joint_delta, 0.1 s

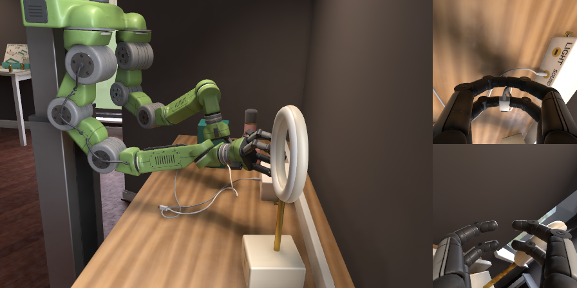R joints 4 -28 57 74 76 30 -64, 631 -341 1004, 84 -48 24, -45 -38 81, 21, tips 18 -18 130, 18 19 131, -18 18 130, -18 -18 131. L joints -33 -20 74 67 128 133 -10, 465 -33 850, 26 -10 -96, 96 14 24, 0, tips 19 6 130, 18 -3 130, -18 -13 130, -18 13 129. Torso joints 607. Base. Camera 530 -1203 1292, -7 95 -30, 100 9 4

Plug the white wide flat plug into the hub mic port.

R500500500500500500500499t500500500i500500500m500500500r500499500 L506513484507494516575501t500482486i500527476m500528479r500473481
